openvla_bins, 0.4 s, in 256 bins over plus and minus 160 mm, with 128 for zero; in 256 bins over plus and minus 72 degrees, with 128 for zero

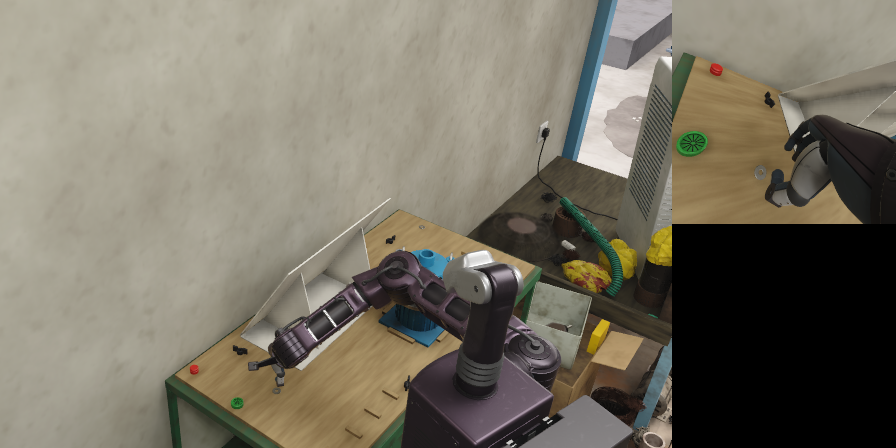R -132 338 1634, -5 82 57, -23 -56 80, 17, tips 14 19 91, 14 60 91, 5 37 62, -8 34 56, -18 33 50. Base. Camera 1238, 5 -84 -54

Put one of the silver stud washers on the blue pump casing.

127 131 129 128 129 128 55 128 128 128 128 128 128 128 128 128 128 128 128 128 128 128 128 128 128
